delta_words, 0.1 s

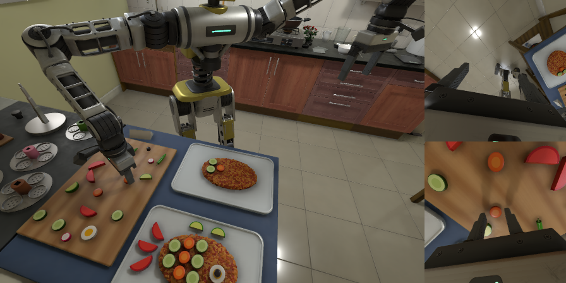R -258 517 375, 0 100 1, -73 0 68, 40. L 470 235 593, 0 100 0, -91 0 -43, 110. Base. Camera 1357, 3 68 73, 100 -5 0

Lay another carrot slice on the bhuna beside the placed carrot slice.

R down 12 tipaway 0 L right 0 B500500500
